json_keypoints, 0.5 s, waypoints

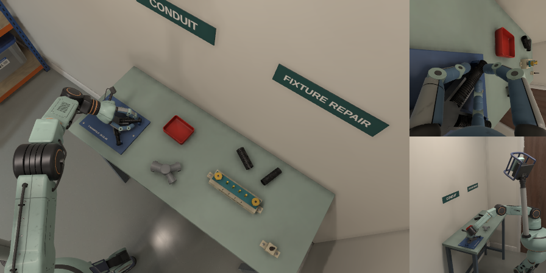R 421 521 37, 71 -37 -60, -13 -90 41, 30, tips 0 -24 147, 17 10 145, -21 13 147. Base. Camera 373 -82 1079, 24 34 -91, 87 -49 5
{"arm": {"points": [336.6, 565.9, 109.6, 424.5, 543.6, 27.3, 418.1, 498.7, 47.6], "thumb": [0.0, -23.7, 146.7], "index": [17.4, 9.9, 145.1], "middle": [-21.1, 13.2, 146.8]}, "base": [0.0, 0.0, 0.000]}

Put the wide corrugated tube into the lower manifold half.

{"arm": {"points": [343.0, 548.7, 155.1, 431.7, 531.4, 70.4, 423.9, 476.3, 95.4], "thumb": [0.0, -29.3, 146.6], "index": [22.8, 13.5, 146.2], "middle": [-25.5, 14.3, 146.7]}, "base": [0.7, 0.2, 0.000]}
